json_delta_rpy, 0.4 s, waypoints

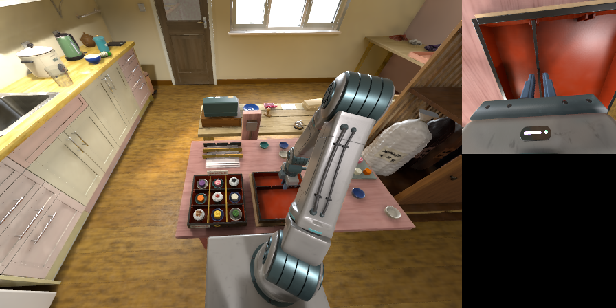R 420 -148 844, 0 0 -100, -100 2 0, 16. Base. Camera 3 146 1569, 66 -3 -75, -5 -100 0

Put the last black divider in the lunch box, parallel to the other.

{"arm": {"position": {"x": 42.1, "y": 37.8, "z": 60.0}, "rotation": {"roll": -0.2, "pitch": 0.2, "yaw": -0.1}, "grip": 0.22}, "base": {"forward": -0.1, "left": 0.0, "turn_left": 0.0}}
